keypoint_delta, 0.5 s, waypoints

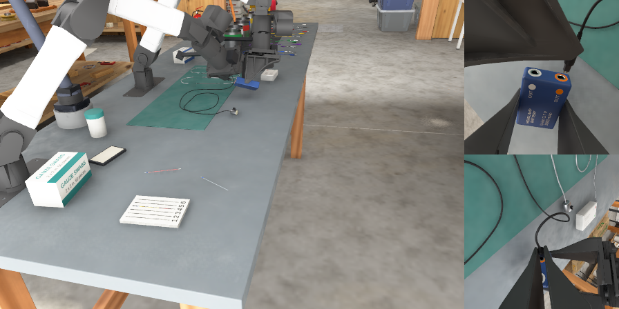R -39 339 1076, 45 68 58, 20 -71 68, 7. L 24 354 1074, -8 87 -49, -17 48 86, 44. Camera 403, -2 49 87, 100 5 0

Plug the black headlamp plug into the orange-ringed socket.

R505509492500490513497499502 L500500500502495492498504509
